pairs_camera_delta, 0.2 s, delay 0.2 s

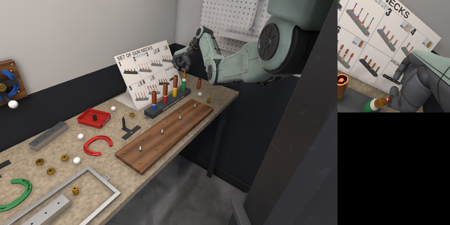R 69 -249 1239, -5 82 57, -71 -43 56, 6, tips 19 38 128, 24 75 131, 8 53 90, -14 49 80. Base. Camera 644, 5 -82 -57

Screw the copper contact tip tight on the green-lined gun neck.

position x=+7 y=+9 z=-12 rotation rx=+0.7 ry=-4.3 rz=-3.1 grip=+1 thumb thumb_x=+7 thumb_y=+0 thumb_z=+1 index index_x=+0 index_y=-1 index_z=+0 middle middle_x=+0 middle_y=+0 middle_z=+0 ring ring_x=+0 ring_y=+0 ring_z=-1 | base forward=+0 left=+0 turn_left=+0.0
